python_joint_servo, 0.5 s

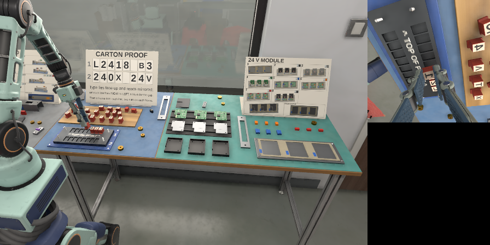R joints 7 31 18 113 -28 51 -60, 434 -8 70, -13 -25 -96, 99 -1 -13, 20. Torso joints 337. Base. Camera -456 -591 746, 80 10 -59, 11 -99 -2
arm.servo_j([0.117, 0.540, 0.307, 1.979, -0.496, 0.888, -1.050])
arm.gripper.move(0.020)
torso.move(0.337)
base.move(0.000, 0.000, 0.000)

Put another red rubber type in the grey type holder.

arm.servo_j([0.109, 0.578, 0.292, 1.988, -0.520, 0.842, -1.028])
arm.gripper.move(0.011)
